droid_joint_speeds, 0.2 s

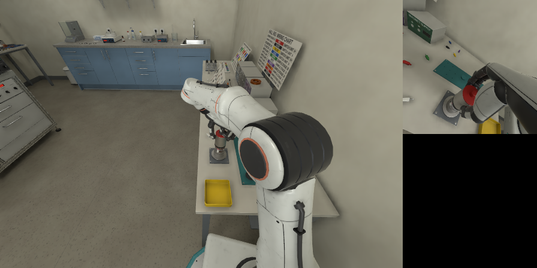R joints -35 21 87 -68 107 86, 576 198 164, 1 0 -100, 20 -98 0, 52, tips 21 28 176, 34 101 178, 9 100 178, -14 60 80, -31 59 73. Torso joints 460. Camera 23 177 682, 72 17 -68, 23 -97 0

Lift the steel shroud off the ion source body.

[0.01, -0.06, -0.19, -0.15, 0.30, -0.29, 0.73, 0.000, 0.000, 0.000, 0.000, 0.000, 0.000, 0.000, 0.000, 0.000, 0.000, 0.000, 0.000, 0.000, 0.000, 0.000, 0.000]
